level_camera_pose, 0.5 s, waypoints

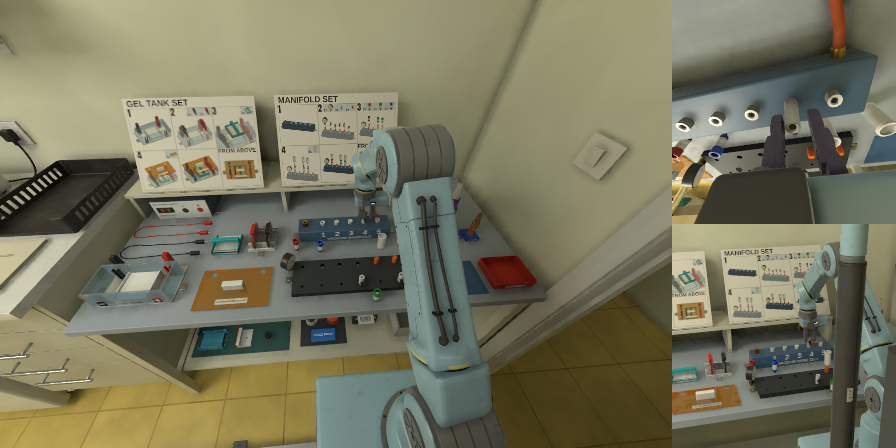R 89 549 609, 0 100 1, 100 0 8, 24. Base. Head -4 44. Camera 636, 0 70 72, 100 0 0
R522637402500600501600500508024 B500500500 E500500

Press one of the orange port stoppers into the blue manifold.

R530632388500600501600500508029
